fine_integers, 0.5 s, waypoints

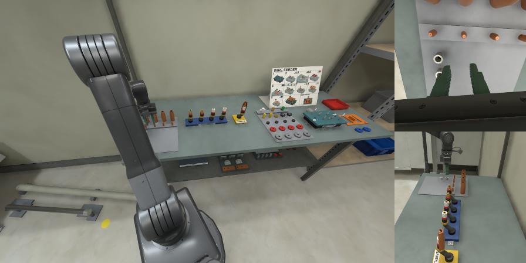R 582 -90 86, -1 -1 -100, -24 -97 1, 31. Base. Camera -97 -40 620, 62 -35 -70, -49 -87 0
58172,-9047,8581,31111,-3830,-74,3064,0,0,0

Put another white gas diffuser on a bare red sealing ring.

59495,-4288,4132,31335,-2467,-48,3064,2,8,2
